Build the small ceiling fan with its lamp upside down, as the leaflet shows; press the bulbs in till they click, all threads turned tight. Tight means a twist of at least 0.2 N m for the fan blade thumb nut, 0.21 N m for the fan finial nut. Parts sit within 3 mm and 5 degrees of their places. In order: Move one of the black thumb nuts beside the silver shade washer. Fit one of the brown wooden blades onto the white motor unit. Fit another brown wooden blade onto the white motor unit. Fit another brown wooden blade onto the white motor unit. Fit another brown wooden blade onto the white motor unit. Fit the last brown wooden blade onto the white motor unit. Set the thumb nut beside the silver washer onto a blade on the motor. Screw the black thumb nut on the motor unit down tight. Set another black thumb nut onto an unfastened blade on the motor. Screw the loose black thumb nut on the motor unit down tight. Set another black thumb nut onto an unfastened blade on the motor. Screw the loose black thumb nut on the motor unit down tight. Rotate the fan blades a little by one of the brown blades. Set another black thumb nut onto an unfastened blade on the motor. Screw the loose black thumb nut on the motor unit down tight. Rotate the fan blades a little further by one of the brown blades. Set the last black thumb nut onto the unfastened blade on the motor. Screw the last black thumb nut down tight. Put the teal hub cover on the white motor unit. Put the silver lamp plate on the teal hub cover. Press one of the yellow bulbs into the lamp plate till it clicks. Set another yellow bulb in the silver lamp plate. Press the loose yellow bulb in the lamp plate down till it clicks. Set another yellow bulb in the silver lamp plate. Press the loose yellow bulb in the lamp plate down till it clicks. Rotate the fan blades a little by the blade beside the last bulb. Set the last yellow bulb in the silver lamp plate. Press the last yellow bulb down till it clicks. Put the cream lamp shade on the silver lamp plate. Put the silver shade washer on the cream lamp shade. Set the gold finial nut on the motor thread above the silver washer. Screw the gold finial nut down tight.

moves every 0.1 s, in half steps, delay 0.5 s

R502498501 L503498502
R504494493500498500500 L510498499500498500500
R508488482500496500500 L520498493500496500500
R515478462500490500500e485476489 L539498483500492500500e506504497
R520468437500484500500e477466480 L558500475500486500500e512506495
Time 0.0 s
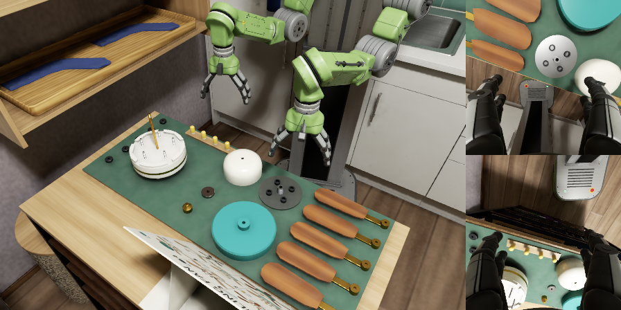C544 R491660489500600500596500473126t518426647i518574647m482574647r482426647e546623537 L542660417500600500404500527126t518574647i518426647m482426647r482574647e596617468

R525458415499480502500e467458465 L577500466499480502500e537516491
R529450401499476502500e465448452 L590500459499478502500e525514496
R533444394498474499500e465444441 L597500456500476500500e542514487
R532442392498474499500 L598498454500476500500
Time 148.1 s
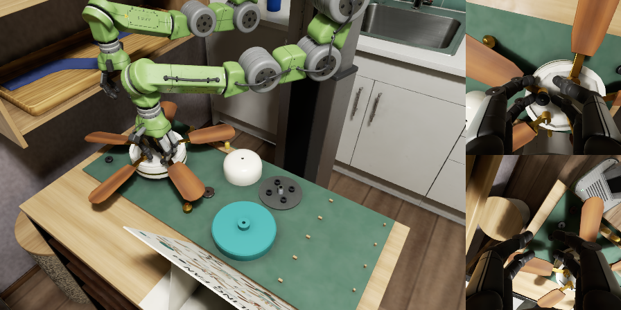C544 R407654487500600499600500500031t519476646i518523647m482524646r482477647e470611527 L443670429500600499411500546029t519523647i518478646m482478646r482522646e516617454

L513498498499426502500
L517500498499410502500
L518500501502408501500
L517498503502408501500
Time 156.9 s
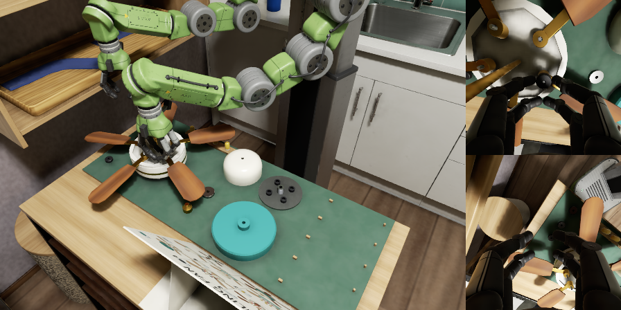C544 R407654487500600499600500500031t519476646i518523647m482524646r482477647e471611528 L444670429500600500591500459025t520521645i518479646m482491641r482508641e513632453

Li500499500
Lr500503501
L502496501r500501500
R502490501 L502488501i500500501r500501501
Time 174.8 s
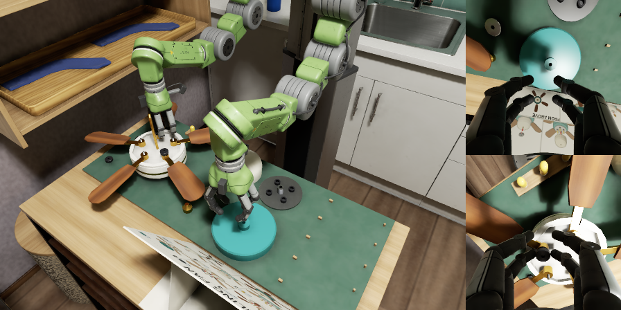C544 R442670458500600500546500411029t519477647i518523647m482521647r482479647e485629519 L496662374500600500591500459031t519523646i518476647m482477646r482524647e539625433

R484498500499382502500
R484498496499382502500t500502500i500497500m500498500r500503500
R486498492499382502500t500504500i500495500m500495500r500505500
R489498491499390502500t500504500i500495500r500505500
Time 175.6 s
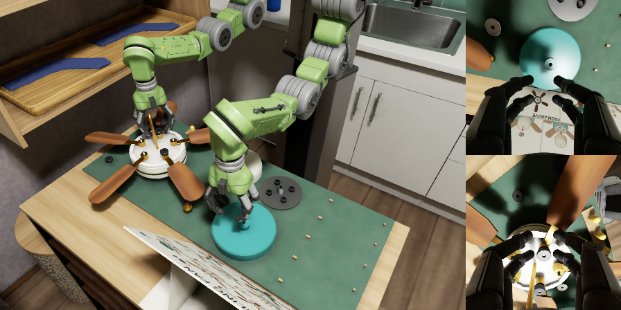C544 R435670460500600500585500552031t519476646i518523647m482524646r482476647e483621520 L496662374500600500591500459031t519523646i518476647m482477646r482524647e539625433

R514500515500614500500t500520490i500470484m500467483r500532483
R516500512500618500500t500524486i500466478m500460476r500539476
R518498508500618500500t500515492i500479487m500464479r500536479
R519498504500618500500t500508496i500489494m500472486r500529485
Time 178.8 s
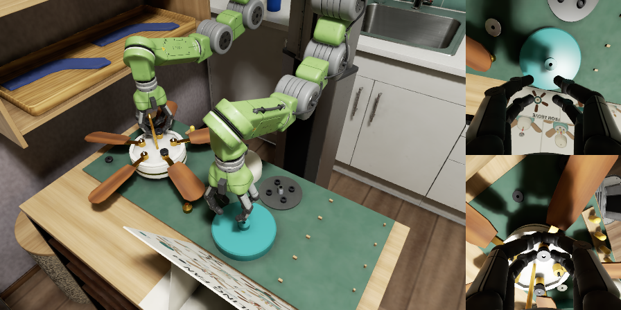C544 R436670461500600499595500533000t518493642i518503639m482517646r482483645e483625520 L496662374500600500591500459031t519523646i518476647m482477646r482524647e539625433

R508498493500574500500t500494502i500510503m500498499r500501500
R504498498498532499500t500494502i500508502m500502500r500498500
R501498503498510499500t500494501i500508501m500505500r500496500
R501498503500502500500t500495501i500506501m500505500r500496500
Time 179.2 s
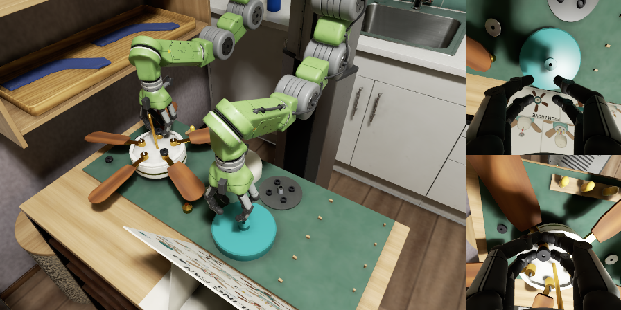C544 R440670460500600500586500448000t519490642i518505641m482518646r482482646e485630520 L496662374500600500591500459031t519523646i518476647m482477646r482524647e539625433

hold
hold
R497500510500452500500t500501500i500499500
R491500516500402500500t500501500i500499500
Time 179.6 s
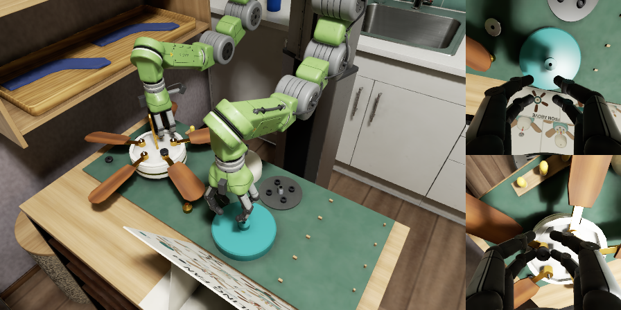C544 R442670458500600500545500411023t519480646i518519646m482519646r482480646e484632518 L496662374500600500591500459031t519523646i518476647m482477646r482524647e539625433

R487498515500384500500
R487498511500382500500
R484498507499382502500
R484500504499382502500
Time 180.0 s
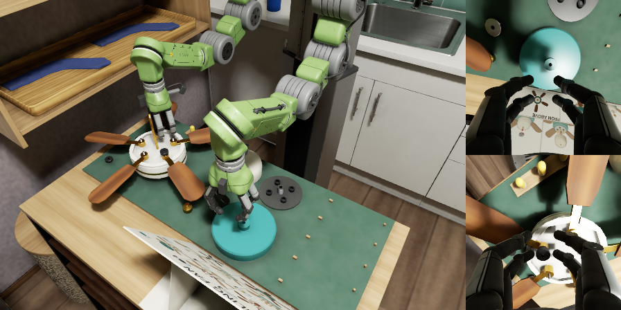C544 R442669458500600500544500410033t519475647i518525646m482524646r482476646e484632518 L496662374500600500591500459031t519523646i518476647m482477646r482524647e539625433

R484500500500382500500
R484498496500382500500t500503500i500498500m500498500r500502500
R486498492499382502500t500505500i500495500m500495500r500504500
R489498491499390502500r500504500
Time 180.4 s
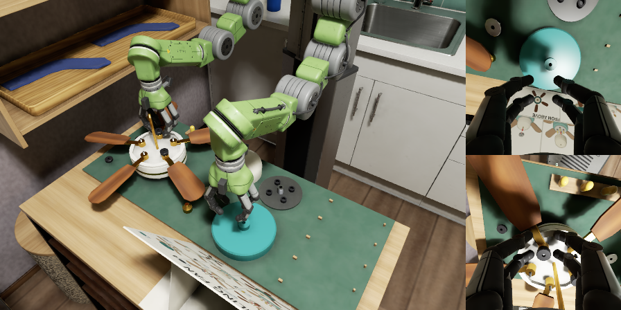C544 R439670461500600500595500468032t519476646i518524646m482524646r482476646e484628520 L496662374500600500591500459031t519523646i518476647m482477646r482524647e539625433

R494498494499428502500t500505500i500495500m500495500r500504500
R498498499500476500500i500496500m500495500r500504500
R505498507500538500500t500501500i500499500m500499500r500501500
R511498513500590500500t500506497i500490496m500488495r500511496
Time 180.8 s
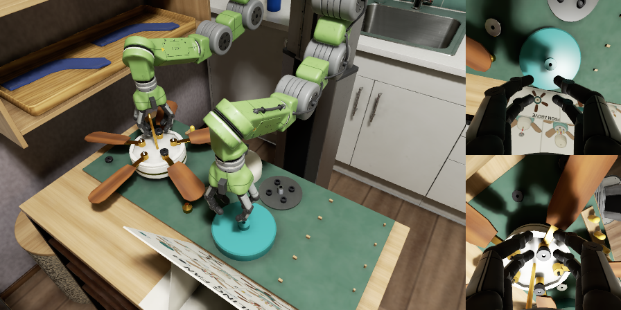C544 R436670460501600500585500552031t519477646i518523646m482524646r482476646e482624519 L496662374500600500591500459031t519523646i518476647m482477646r482524647e539625433

R515498513500614500500t500515493i500477490m500475489r500524490
R516500512500618500500t500523488i500468481m500465480r500534481
R517498507500618500500i500475484m500465480r500535480
R519498504500618500500t500491505i500512506m500499501r500501501
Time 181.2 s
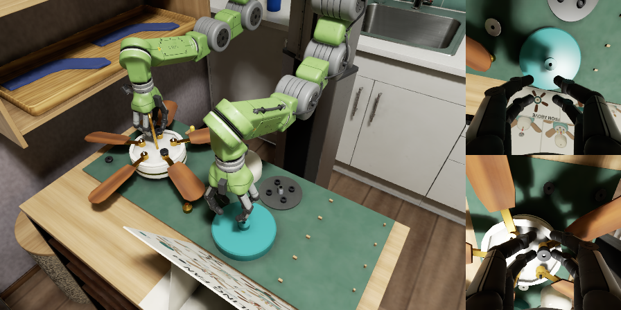C544 R434670458500600500547500588019t519483646i518518646m482520647r482480646e481621518 L496662374500600500591500459031t519523646i518476647m482477646r482524647e539625433

R519498499500618500500t500490505i500514507
R518498497498618499500t500491504
R516500493498618499500i500507502m500497500r500504500
R512500491501610498500t500496500i500505500m500499500r500501500
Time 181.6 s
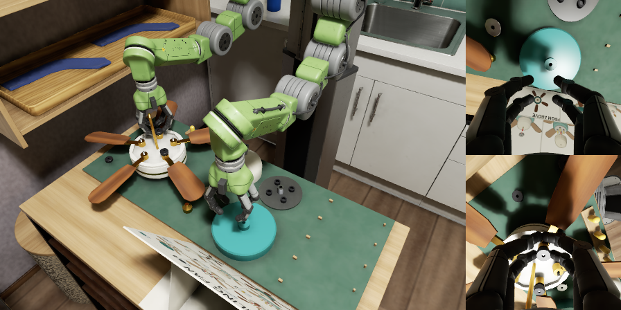C544 R437670461500600500595500532000t519493642i518504641m482517646r482483646e483626520 L496662374500600500591500459031t519523646i518476647m482477646r482524647e539625433

R508500493501574498500t500492500i500509500m500505500r500496500
R503500499500526500500t500493500i500507500m500506500r500495499
R496498507500462500500t500496500m500506499r500495499
R492498514500408500500m500503499r500497499
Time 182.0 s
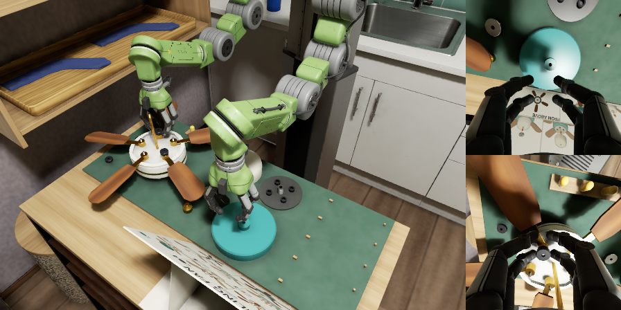C544 R440670460500600499585500448014t519484647i518514646m482518647r482481647e484631520 L496662374500600500591500459031t519523646i518476647m482477646r482524647e539625433

R487498515500386500500r500499500
R484498512500382500500
R484498507500382500500
R484498504500382500500m500499500
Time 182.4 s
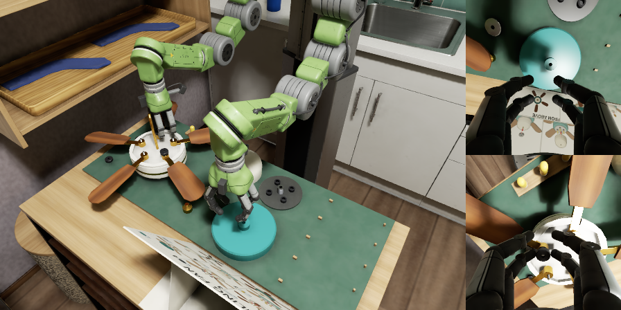C544 R442670458500600500546500411029t519477647i518522647m482522647r482478647e484633518 L496662374500600500591500459031t519523646i518476647m482477646r482524647e538625433

R484498500500382500500
R484498496499382502500t500503500i500497500m500498500r500503500
R486498492497382501500t500505500i500495500m500496500r500505500
R489498491500390500500t500505500i500495500m500496500r500505500
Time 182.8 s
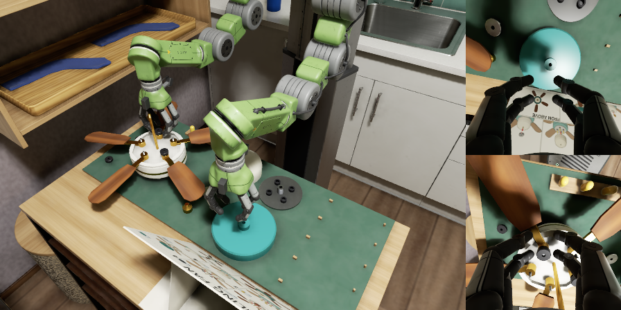C544 R439670461500600500595500468032t519476647i518524647m482525646r482476647e484630519 L496662374500600500591500459031t519523646i518476647m482477646r482524647e539625433

R494498494499428502500t500505500i500495500m500496500r500505500
R498498499499476502500i500496500m500496500r500504500
R505500507500538500500t500503499i500496499m500496499r500505499
R511500513500590500500t500511495i500484493m500483493r500518492
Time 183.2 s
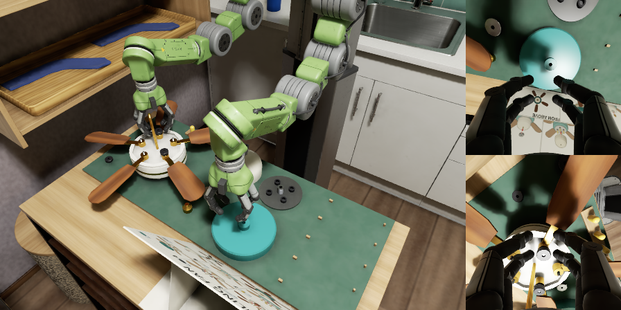C544 R436670460500600500585500552031t519477647i518523647m482524646r482476647e482625519 L496662374500600500591500459031t519523646i518476647m482477646r482524647e539625433

R514500515500614500500t500519491i500473486m500471486r500529485
R516498512500618500500t500518491i500474486m500470485r500531484
R518496508498618499500t500509496i500486493m500473488r500528487
R519496504498618499500t500490504i500513506m500498502r500501501
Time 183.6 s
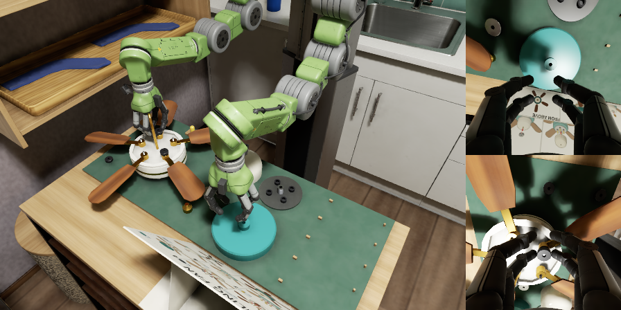C544 R434670458500600500547500588018t519483647i518517647m482521647r482481647e481622518 L496662374500600500591500459031t519523646i518476647m482477646r482524647e539625433

R519496499500618500500
R518498497501618498500
R516500493501618498500m500496500
R512500491500610500500t500496500i500505500m500499499r500501499
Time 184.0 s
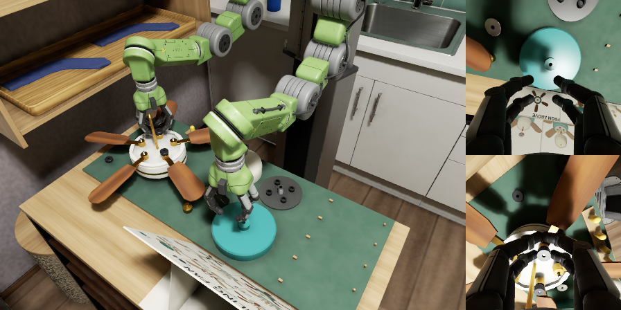C544 R436670460500600500595500532000t519493642i518504641m482517645r482483646e483627519 L496662374500600500591500459031t519523646i518476647m482477646r482524647e539625433

R508500493500574500500t500492500i500509500m500505499r500495499
R503500499498526499500i500507500m500506498r500495499
R496498507498460499500t500496500m500506499r500495499
R492500514500408500500m500503500r500498500
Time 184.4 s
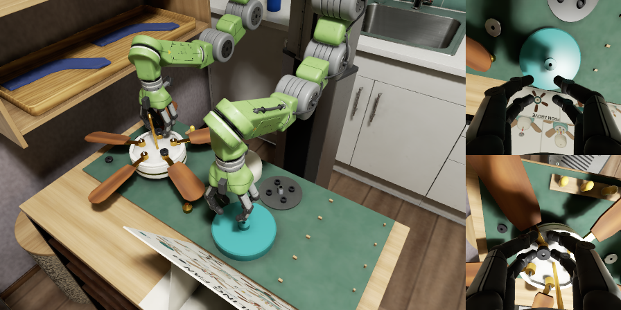C544 R440669460500600500585500448014t519484646i518515646m482519648r482481647e484631519 L496662374500600500591500459031t519523646i518476647m482477646r482524647e539625433

R487498515500386500500m500501500
R486498513500382500500
R484498507500382500500
R484500504499384502500
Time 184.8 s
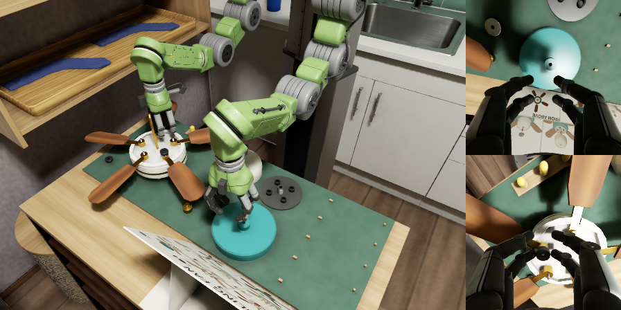C544 R442670458500600500546500411029t519477646i518522646m482522647r482478647e484634518 L496662374500600500591500459031t519523646i518476647m482477646r482524647e538625433

R482498499499384502500
R484498496499382502500t500502500i500497500m500498500r500503500
R486498492499382502500t500504500i500495500m500495500r500505500
R491498492500390500500i500495500r500505500
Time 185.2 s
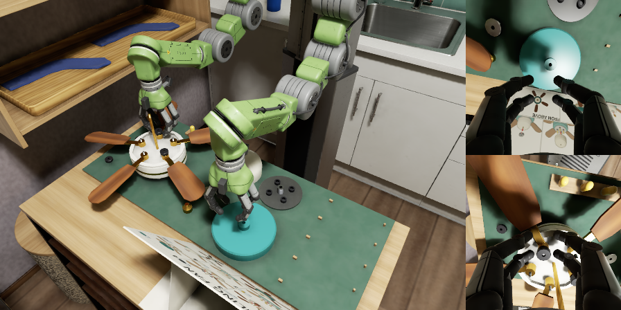C544 R439669461500600500595499468032t519476646i518524647m482524646r482476647e484630519 L496662374500600500591500459031t519523646i518476647m482477646r482524647e539625433

R494498494500426500500t500504500i500495500m500495500r500505500
R498498499499474502500t500504500i500496500m500495500r500504500
R505500507499540502500t500500501i500499500m500499500r500501500
R511500513500592500500t500506498i500489496m500488496r500512496
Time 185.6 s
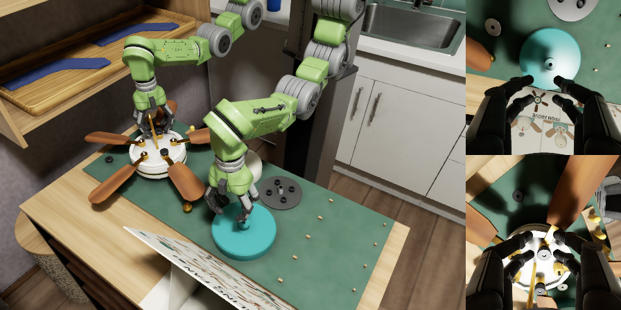C544 R435670460500600500585500552031t519476646i518523647m482524646r482476647e482626519 L496662374500600500591500459031t519523646i518476647m482477646r482524647e539625433

R514498515500614500500t500516493i500476488m500474488r500526488
R516498512500618500500t500525487i500465479m500462479r500538478
R517498507500618500500t500517490i500476485m500465480r500536479
R519496504500618500500t500492504i500514507m500499501r500501501
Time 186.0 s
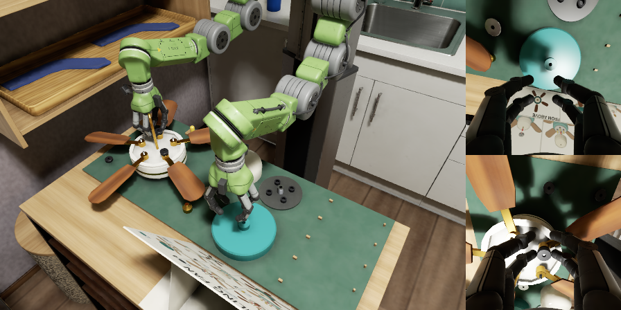C544 R434670458500600500546500589020t519482646i518517647m482520647r482481647e481622518 L496662374500600500591500459031t519523646i518476647m482477646r482524647e539625433

R519496499498616499500t500491504i500515507
R518498497498616499500i500515506m500498501
R516500493501618498500r500503499
R513500489501612498500t500496501i500506501m500500499r500500499
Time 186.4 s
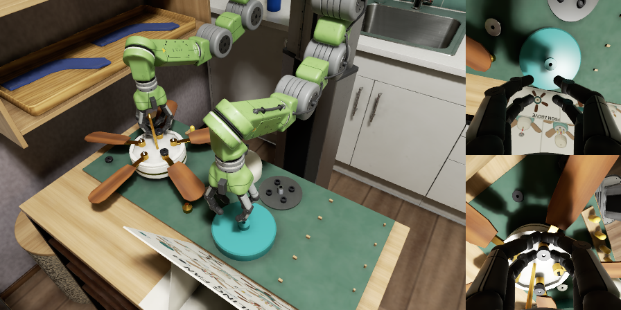C544 R437670461500600500595500532000t519492642i518502640m482517646r482483646e483628519 L496662374500600500591500459031t519523646i518476647m482477646r482524647e539625433

R508500493500574500500t500492500i500509500m500505499r500495498
R503498499498532499500t500493500i500507500m500506499r500495498
R501498503t500496500m500506499r500495499
R501498503500502500500m500502500r500498500
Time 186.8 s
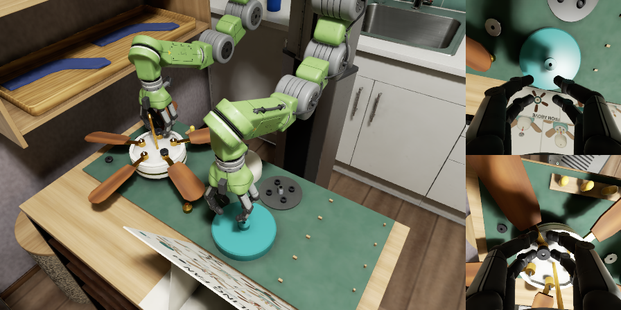C544 R440669460499600499586500448014t519484646i518514646m482519647r482481648e484632519 L496662374500600500591500459031t519523646i518476647m482477646r482524647e539625433

hold
hold
R497500510500450500500
R492500514500402500500
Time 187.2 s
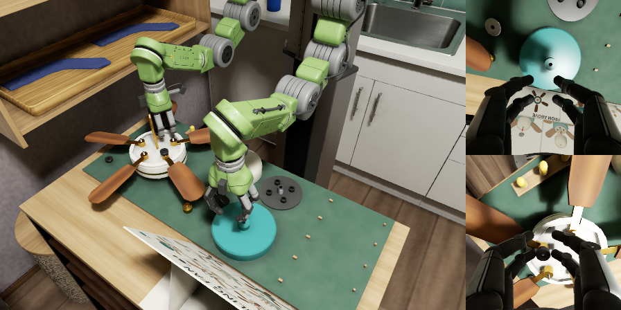C544 R442670458500600500544500410030t519477646i518523647m482522647r482478646e484635517 L496662374500600500591500459031t519523646i518476647m482477646r482524647e538625433

R487498515500384500500
R484498512500382500500
R484498507500382500500
R484498504499382502500
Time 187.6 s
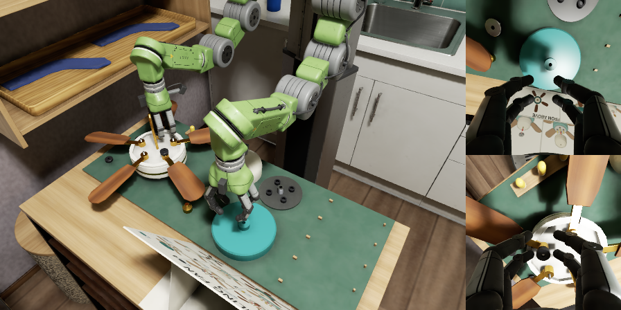C544 R442669458500600500543500410032t519476647i518524647m482524647r482476646e484635517 L496662374500600500591500459031t519523646i518476647m482477646r482524647e539625433

R484498500499382502500
R484500496500382500500t500503500i500497500m500497500r500501501
R486498492500384500500t500505500i500495500m500495500r500504501
R489498491499390502500t500505500i500495500m500495500
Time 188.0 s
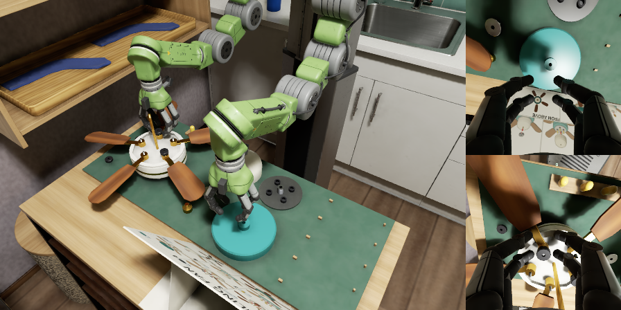C544 R439670461500600500595500468032t519476647i518524647m482524647r482476646e484631519 L496662374500600500591500459031t519523646i518476647m482477646r482524647e539625433

R494498494499426502500t500505500i500495500m500495500r500505500
R500498500500476500500t500502500i500498500m500499500
R505498507500540500500t500507497i500489496m500488496r500511496
R509498512499590502500t500516492i500476488m500474488r500525488
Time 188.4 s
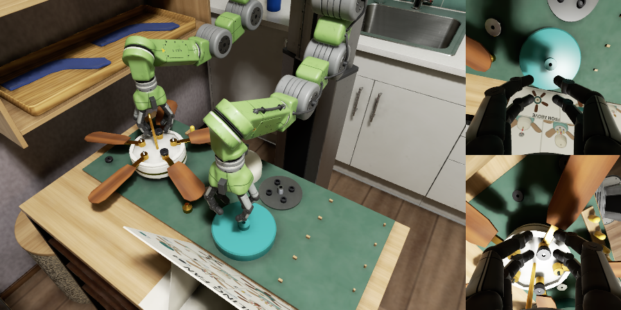C544 R436670460500600500590500543032t519476647i518524647m482524647r482476646e482626519 L496662374500600500591500459031t519523646i518476647m482477646r482524647e539625433

R514500515499614502500t500524487i500465479m500462478r500537478
R516498512498618499500i500473484m500462478r500537479
R518498508498618499500t500512494i500484491m500467482r500532483
R519496504500618500500t500505497i500494497m500476489r500524489
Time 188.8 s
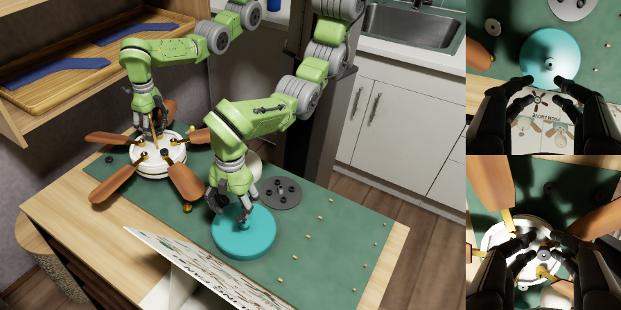C544 R434670458500600500546500589020t519482647i518518647m482520647r482480647e481623517 L496662374500600500591500459031t519523646i518476647m482477646r482524647e539625433

R519496499501618498500t500498501i500503502m500485495r500514495
R516498496499618497500t500491503i500512505m500495499r500504499
R516498493498618499500t500490503i500514505m500498499r500502499
R515498490500610500500i500511503
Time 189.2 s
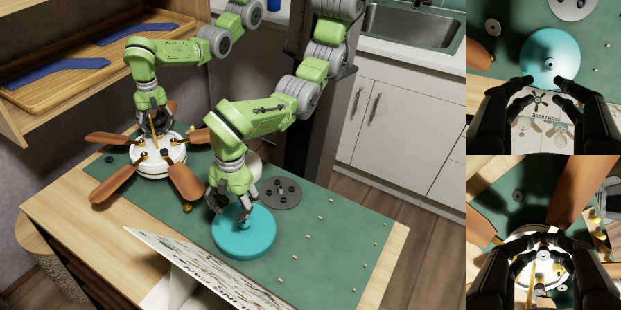C544 R436670460499600500590501543000t519493642i518503640m482517645r482483645e483628519 L496662374500600500591500459031t519523646i518476647m482477646r482524647e539625433

R508498493500574500500t500495501i500507501m500499499r500501499
R503498499500524500500t500495501i500507501m500503500r500498500
R496498507500460500500t500494502i500508502m500506501r500496501
R492498514500410500500r500496501
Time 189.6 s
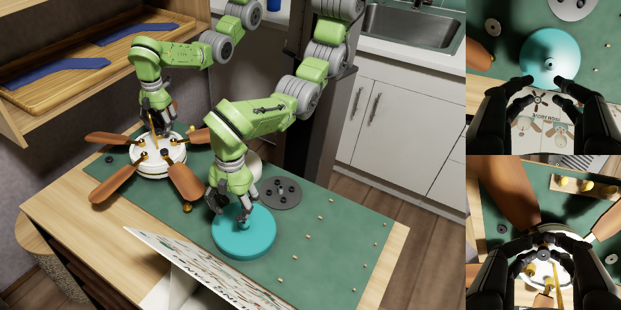C544 R440670460500600500585500448001t519489643i518506642m482518646r482482646e484633519 L496662374500600500591500459031t519523646i518476647m482477646r482524647e539625433

R487500515500386500500r500497501
R486500513500382500500i500501500r500498500
R484498507500382500500r500499500
R482498503500382500500
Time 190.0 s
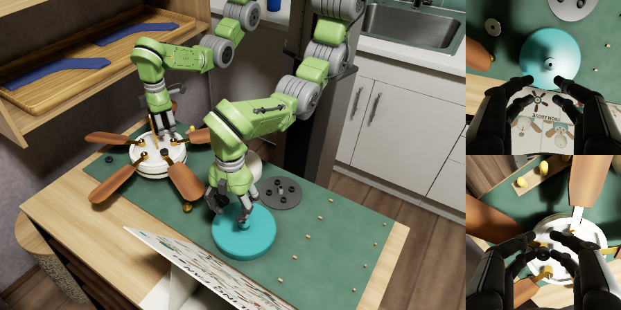C544 R442670458500600500546500411022t519480645i518519645m482519646r482480646e484635517 L496662374500600500591500459031t519523646i518476647m482477646r482524647e539625433

R482498499500382500500
R486498497500382500500t500504500i500497500m500497500r500503500
R488498493499382502500t500506500i500495500m500494500r500506500
R489498491499390502500t500506500i500495500
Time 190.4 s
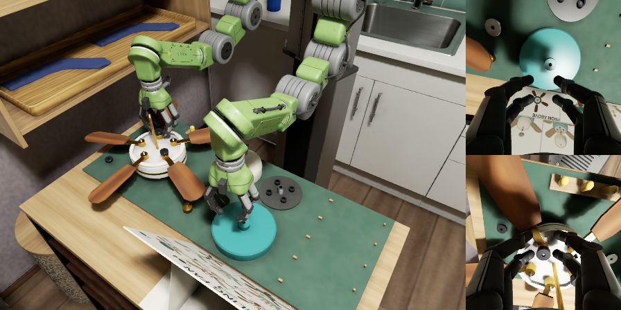C544 R440670460500600500591500458032t519476647i518524647m482523647r482477647e484632519 L496662374500600500591500459031t519523646i518476647m482477646r482524647e539625433

R494498494499428502500t500505500i500495500m500495500r500506500
R498498499499476502500t500503498i500496498m500495498r500505498
R505500507500538500500t500511495i500484493m500481492r500517493
R511500513498590499500t500518491i500474487m500470485r500528486
